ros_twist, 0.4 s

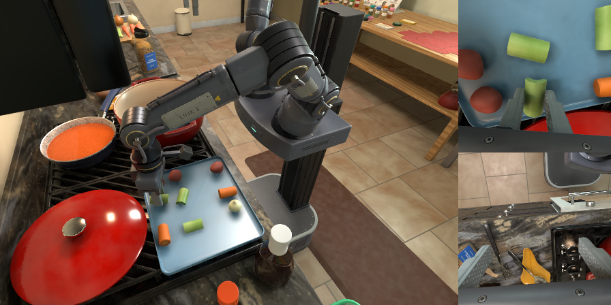R 266 -345 302, 0 0 -100, 0 100 0, 110. L 578 286 31, 0 0 -100, 33 94 0, 25. Base. Camera 575 742 575, -29 -67 -68, -92 40 0

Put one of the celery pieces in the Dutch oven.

right_twist: {linear: {x: 0.000, y: 0.000, z: 0.000}, angular: {x: 0.00, y: 0.00, z: 0.00}}
right_gripper: {position: 0.110}
left_twist: {linear: {x: -0.048, y: -0.086, z: 0.172}, angular: {x: -0.01, y: 0.00, z: -0.10}}
left_gripper: {position: 0.022}
cmd_vel: {linear: {x: 0.000, y: 0.000}, angular: {z: 0.000}}
